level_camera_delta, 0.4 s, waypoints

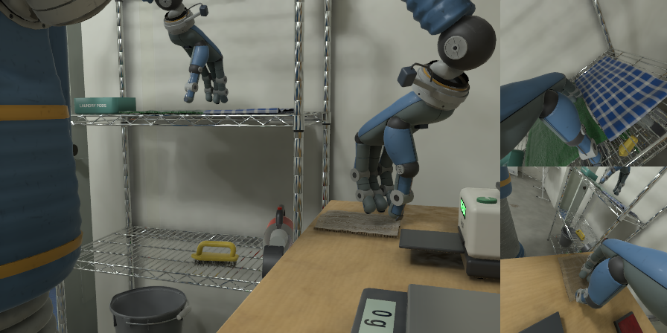R 250 188 862, 0 100 0, -42 0 91, 35, tips 27 45 198, 37 106 199, 7 107 199, -22 107 194. L -136 -22 1478, 0 100 0, -46 0 -89, 154, tips 26 17 196, 37 -167 199, 7 -168 200, -22 -169 194. Camera 1145, 0 13 99, 100 1 0

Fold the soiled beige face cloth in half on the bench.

R497529498500501500502t500498501i500501500m500499500r500500500 L500500500500500500500
